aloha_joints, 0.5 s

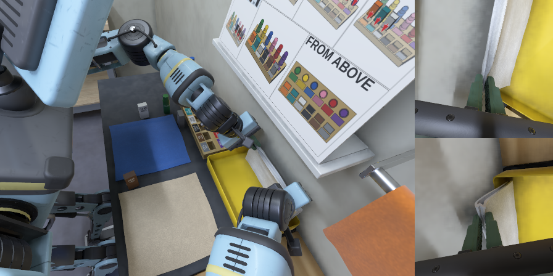R joints 134 55 -100 100 -114 51 -38, 679 -286 926, 70 14 -70, -71 0 -71, 8. L joints 139 -1 -108 74 -114 59 -6, 678 -86 923, 70 -15 -70, -71 0 -70, 7. Torso joints 311. Base. Camera 348 -407 1440, 29 58 -77, 93 -35 9
[2.421, -0.015, -1.881, 1.286, -1.996, 1.028, -0.107, 0.06, 2.342, 0.959, -1.747, 1.743, -1.993, 0.895, -0.658, 0.07, 0.311, 0.000, 0.000, 0.000]

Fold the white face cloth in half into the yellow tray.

[2.412, 0.001, -1.892, 1.334, -2.039, 1.019, -0.060, 0.04, 2.327, 0.975, -1.749, 1.775, -2.027, 0.891, -0.629, 0.07, 0.311, 0.000, 0.000, 0.000]
